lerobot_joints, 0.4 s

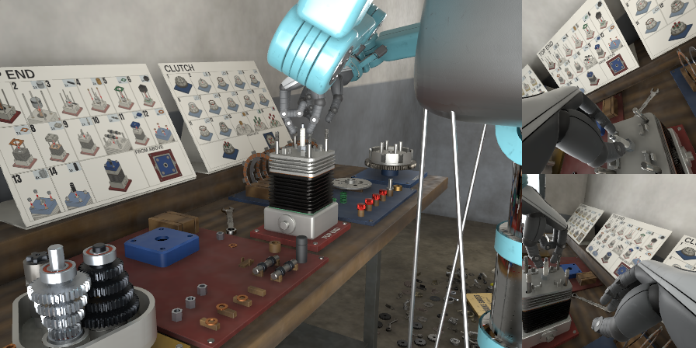R joints 50 4 -28 35 79 -71 -54, 515 -29 211, -32 39 -86, 51 84 19, 21, tips 15 29 125, 21 65 125, 4 65 125. L joints 30 12 -57 101 -7 -113 95, 412 112 207, 0 -1 -100, -68 -73 0, 8, tips 15 -31 124, 15 -63 125, 6 -44 74. Torso joints 513. Base. Camera -312 704 340, 80 -55 -23, -57 -82 -1
{"right_j1.pos": 49.8, "right_j2.pos": 3.6, "right_j3.pos": -27.6, "right_j4.pos": 35.1, "right_j5.pos": 79.0, "right_j6.pos": -71.2, "right_j7.pos": -53.5, "right_grip.pos": 22, "right_thumb_x.pos": 15.0, "right_thumb_y.pos": 28.7, "right_thumb_z.pos": 124.6, "right_index_x.pos": 20.8, "right_index_y.pos": 64.7, "right_index_z.pos": 125.0, "right_middle_x.pos": 4.2, "right_middle_y.pos": 64.6, "right_middle_z.pos": 125.0, "left_j1.pos": 29.7, "left_j2.pos": 12.1, "left_j3.pos": -56.9, "left_j4.pos": 101.4, "left_j5.pos": -7.0, "left_j6.pos": -113.3, "left_j7.pos": 95.1, "left_grip.pos": 8, "left_thumb_x.pos": 15.0, "left_thumb_y.pos": -30.7, "left_thumb_z.pos": 124.1, "left_index_x.pos": 15.2, "left_index_y.pos": -63.4, "left_index_z.pos": 125.1, "left_middle_x.pos": 6.3, "left_middle_y.pos": -43.5, "left_middle_z.pos": 74.3, "t1.pos": 513.0, "forward.pos": 0.0, "left.pos": 0.0, "turn_left.pos": 0.0}

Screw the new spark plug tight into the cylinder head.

{"right_j1.pos": 49.8, "right_j2.pos": 3.6, "right_j3.pos": -27.6, "right_j4.pos": 35.1, "right_j5.pos": 79.0, "right_j6.pos": -71.2, "right_j7.pos": -53.5, "right_grip.pos": 22, "right_thumb_x.pos": 15.5, "right_thumb_y.pos": 29.3, "right_thumb_z.pos": 124.3, "right_index_x.pos": 20.8, "right_index_y.pos": 64.7, "right_index_z.pos": 124.9, "right_middle_x.pos": 4.2, "right_middle_y.pos": 64.8, "right_middle_z.pos": 125.1, "left_j1.pos": 29.0, "left_j2.pos": 11.8, "left_j3.pos": -57.4, "left_j4.pos": 99.9, "left_j5.pos": -7.6, "left_j6.pos": -111.8, "left_j7.pos": 95.6, "left_grip.pos": 8, "left_thumb_x.pos": 15.0, "left_thumb_y.pos": -30.7, "left_thumb_z.pos": 124.1, "left_index_x.pos": 15.4, "left_index_y.pos": -64.0, "left_index_z.pos": 125.3, "left_middle_x.pos": 6.3, "left_middle_y.pos": -43.3, "left_middle_z.pos": 74.2, "t1.pos": 513.0, "forward.pos": 0.0, "left.pos": -0.1, "turn_left.pos": 0.0}
